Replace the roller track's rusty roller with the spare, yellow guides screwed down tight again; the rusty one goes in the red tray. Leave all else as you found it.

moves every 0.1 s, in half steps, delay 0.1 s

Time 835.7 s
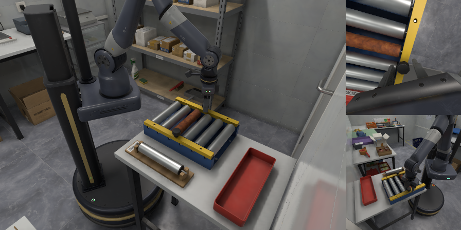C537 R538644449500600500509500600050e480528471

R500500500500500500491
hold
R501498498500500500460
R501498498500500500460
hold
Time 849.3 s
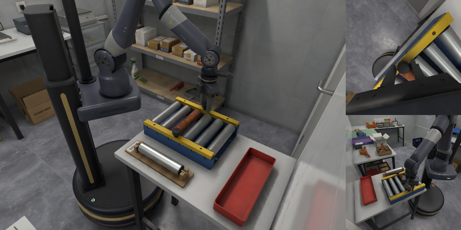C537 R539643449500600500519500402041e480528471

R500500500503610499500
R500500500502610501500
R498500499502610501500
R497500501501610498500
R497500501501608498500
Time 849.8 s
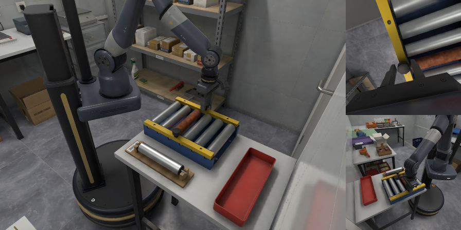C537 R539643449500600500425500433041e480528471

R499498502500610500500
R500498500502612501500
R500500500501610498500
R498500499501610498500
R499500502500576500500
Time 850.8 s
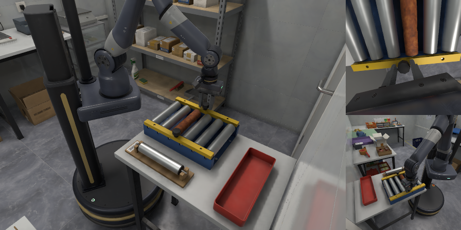C537 R539643449500600500410500544031e480528471

R500500500
hold
R500500500500468500500
R500498500500422500500
R500498500500398500500
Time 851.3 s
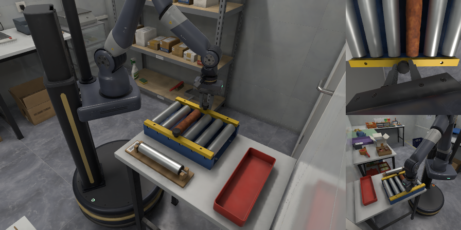C537 R539643449500600500404500527030e480528471

R500498500500390500500
R500498500498390499500
R500498500498388499500
R500498500498390499500
R500498500497390501500
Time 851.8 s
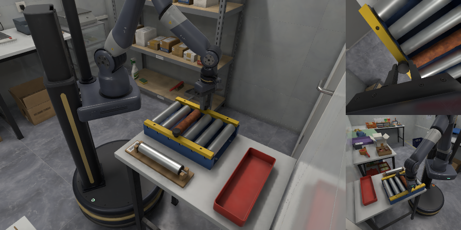C537 R539643449500600501434501425030e480528471

R500498500497388501500
R500498500497390501500
R500498500497388501500
R500496500498390499500
R500496500496388498500
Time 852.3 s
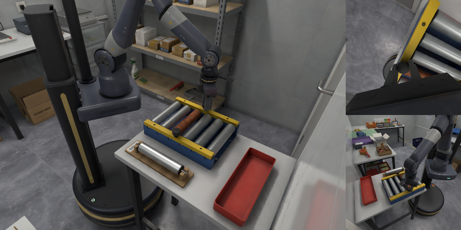C537 R539643449500600501531501405030e480528470

R500496500496390498500
R500496500496390498500
R500496500496390498500
R500496500496388498500
R500496500497390496500
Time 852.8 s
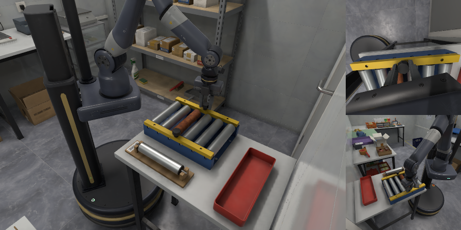C537 R539643449499600500597501477030e480528471

R500496500499388497500
R500496500499390497500
R500496500499390497500
R500494500501392498500
R500494500501422498500
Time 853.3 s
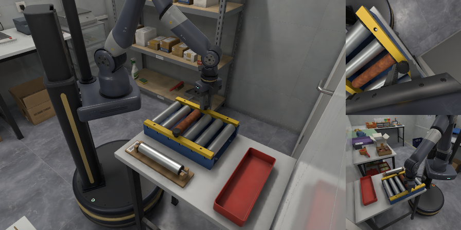C537 R539643449499600500569500572030e480528471

R500496500501466498500
hold
hold
R500498500500500500500
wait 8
R500500500500500500511
hold
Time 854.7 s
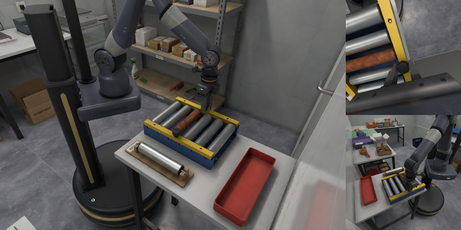C537 R539643449499600500558500582030e480528471

hold
R497500501
R497498501501518498500
R497496501501560498500
R500496500501596498500
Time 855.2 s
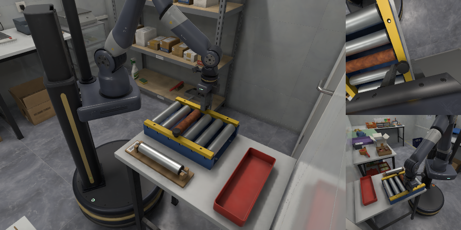C537 R539643449500600500566500575041e480528471

R500498500500610500500
R500500500500610500500
R499500502501608498500
R497500501503610499500
R498498499502612501500
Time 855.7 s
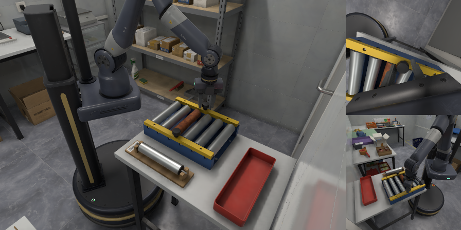C537 R539643449500600500600500494041e480528471

R500500500500612500500
R499500502500610500500
R497500501501610498500
R498498499501610498500
R500498500503610499500
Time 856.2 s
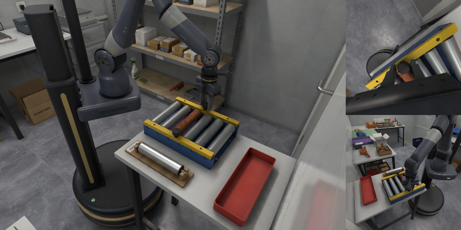C537 R539643449500600500537500407041e479528471

R500500500502612501500
R500500500502612501500
R500500500500610500500
R498500499500610500500
R497500501501610498500
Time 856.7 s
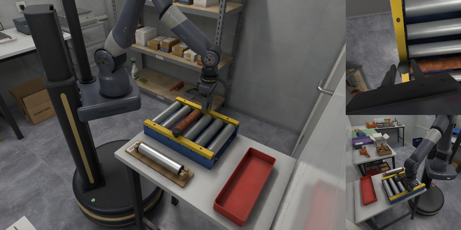C537 R539643449500600500439500420041e480528471

R497500501501612498500
R500498500501610498500
R500498500500610500500
R500500500502612501500
R499500502503592499500
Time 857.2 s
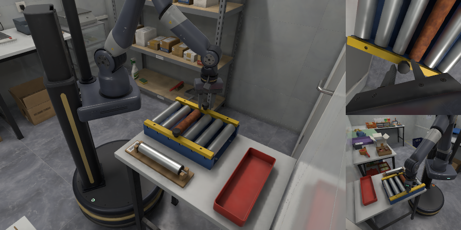C537 R539643449500600500401500512041e480528471

R498500499501550498500
hold
hold
R499498502500500500460
hold
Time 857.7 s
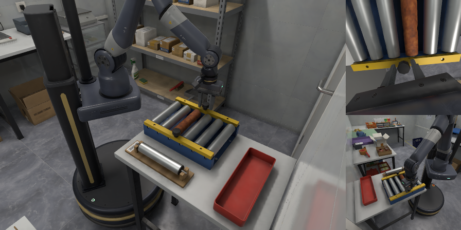C537 R539643449500600500410500543041e480528471

hold
hold
hold
hold
R500500500500482500500
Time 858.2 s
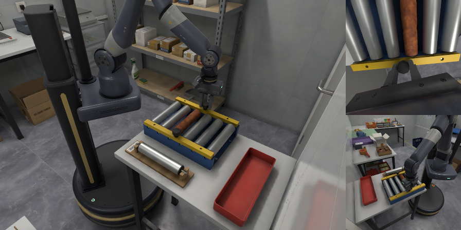C537 R539643449500600500410500543030e480528471

R500500500498440499500
R500498500498404499500
R500498500498392499500
R500498500498390499500
R500498500498390499500
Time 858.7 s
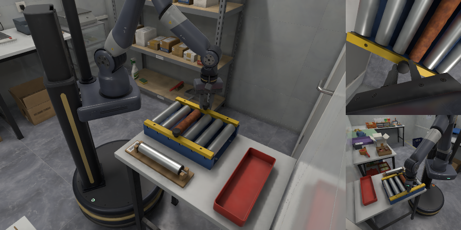C537 R539643449500600501406500465030e480528471

R500498500498388499500
R500498500498388499500
R500498500498388499500
R500498500497388501500
R502498501497390501500
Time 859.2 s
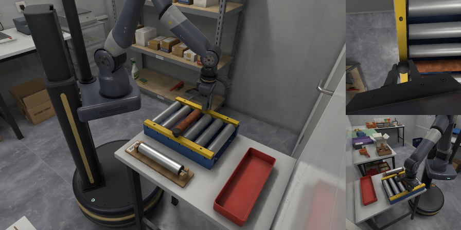C537 R539643449500600501482501402030e480528471

R502498501498390499500
R502496501496390498500
R502496501496390498500
R502496501496390498500
R502496501496390498500
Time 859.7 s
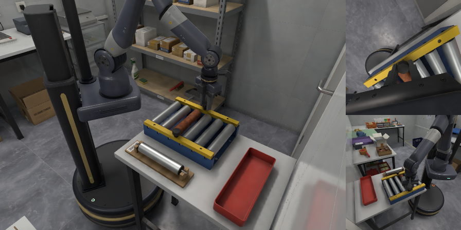C537 R539643449499600501568501427030e480528470

R502496501496390498500
R502496501497390496500
R502496501499390497500
R502496501499388497500
R502496501499392497500
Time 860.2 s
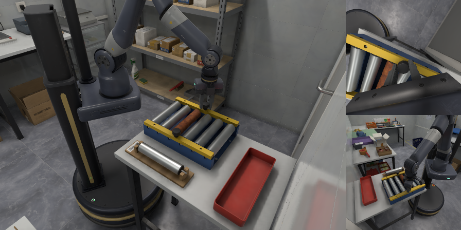C537 R539643449499600500595501531030e480528471

R499496502499390497500
R499498502500406500500
R500498500500450500500
R500498500500484500500
hold
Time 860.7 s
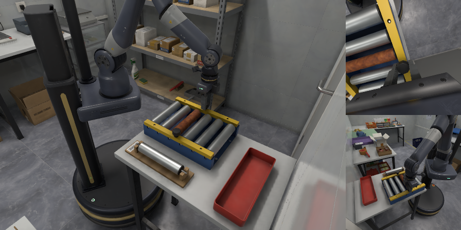C537 R539643449500600500558500581030e479528471

hold
hold
hold
R498500499
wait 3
R497488501
R498476499
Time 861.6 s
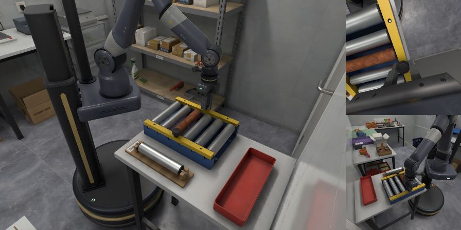C537 R539643449500600500558500581030e479528471

R497468496500510500500
R496468489500522500500
R494468472500544500500
R491472451501564498500
R485478430501578498500
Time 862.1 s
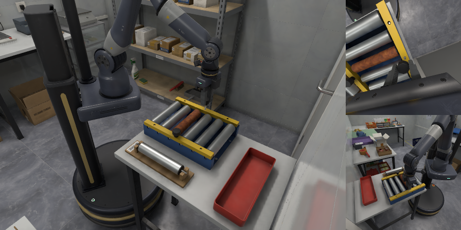C537 R538634444500600500576500564030e475525470

R482480415500588500500
R478486404502592501500
R477490397500594500500
R478494395500594500500
R479496398500592500500
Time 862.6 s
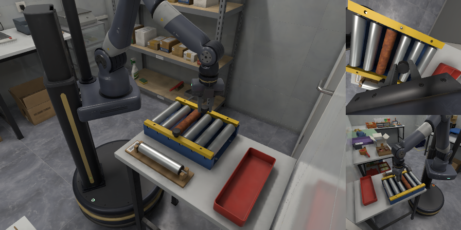C537 R533630420500600501599500487030e473528459

R478502395500594500500
R476506399499592502500
R478510395499594502500
R479514398498594499500
R478520400498594499500
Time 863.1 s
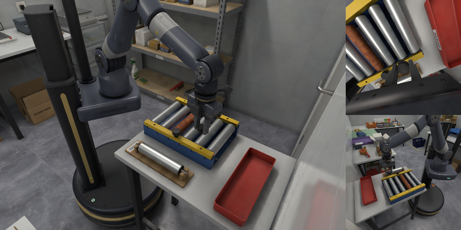C537 R528632392500600501553501415030e475536444

R478526400498594499500
R480536405500592500500
R481546412500590500500
R484560428498584499500
R491566446498570499500
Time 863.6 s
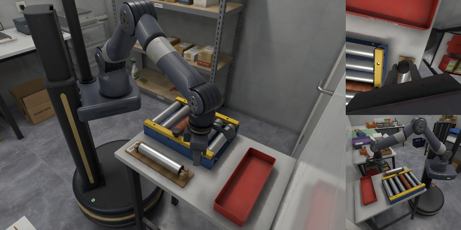C537 R522642366500600501471501404030e476552427

R494564468498550499500
R497552487498528499500
R499542497498514499500
R500538500
R499532502
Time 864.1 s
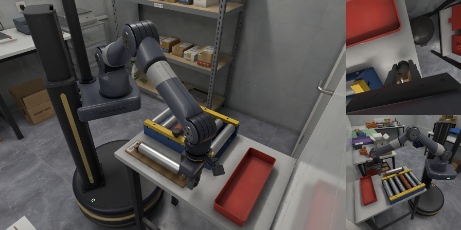C537 R521658359500600500440500420030e478561422

R499524502
R499514502
hold
hold
R499498502
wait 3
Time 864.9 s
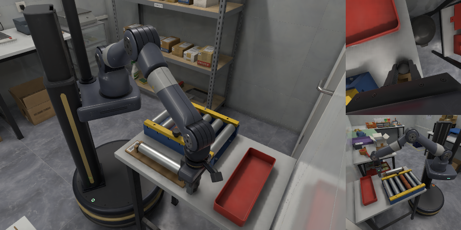C537 R521662359500600500440500420030e479563421

R499498502500500500513
hold
hold
hold
R499494502
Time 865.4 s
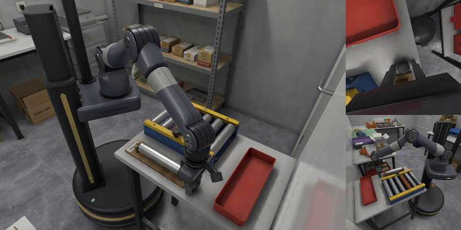C537 R521662359500600500440500420043e479563421

R499484502
R498466504
R499442506
R502420519
R509412545
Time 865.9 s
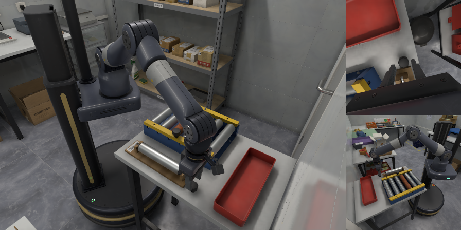C537 R521653360500600500440500420043e478559423

R514416571500500500492
R519430594
R521450606
R524464614
R523474621
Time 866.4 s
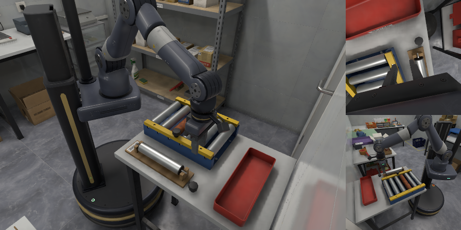C537 R526635383500600499440499420035e475541438

R522482618
R524488619503500499500
R525494621
R524500619
R522506618
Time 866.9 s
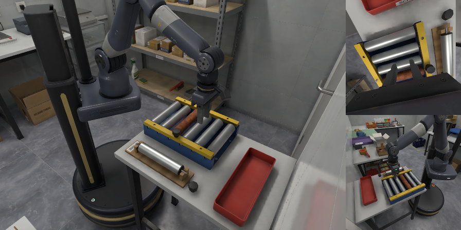C537 R532631415500600500440500420035e474529457

R523512621
R524518614
R522528605
R515536574
R509542545
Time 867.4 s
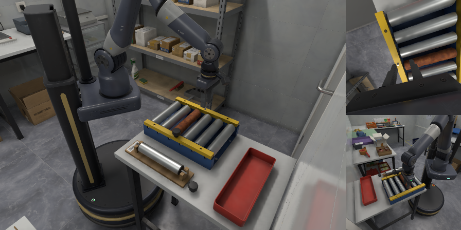C537 R538637446500600499440499420035e477526471

R504546520
R500542504
R498536499
R500524500
R500512500
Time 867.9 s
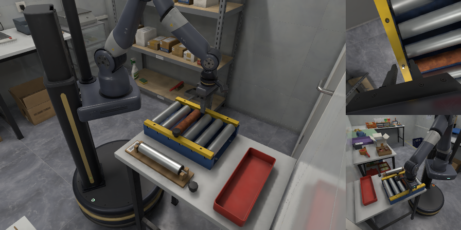C537 R539647449500600500440500420035e481529470

hold
hold
R497498501
R497498501500500500465
hold
hold
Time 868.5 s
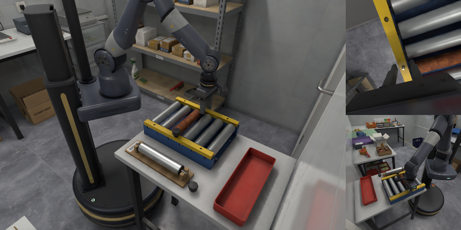C537 R539648449500600500440500420026e482530470

hold
hold
R498496499
R498494499
R500486500
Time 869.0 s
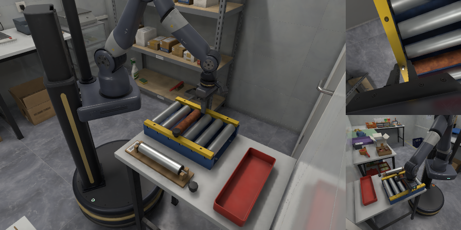C537 R539648449500600500440500420021e482530470

R500478500
R499470502
R497462501
R498454499
R498452499
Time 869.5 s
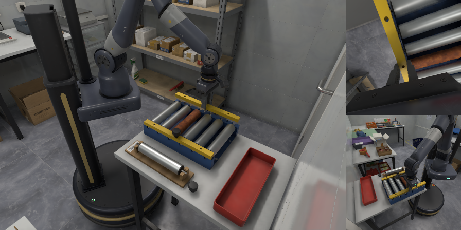C537 R539639449500600500440500420021e477526472

R499462502
R500472500
R498486499
R498494499
hold
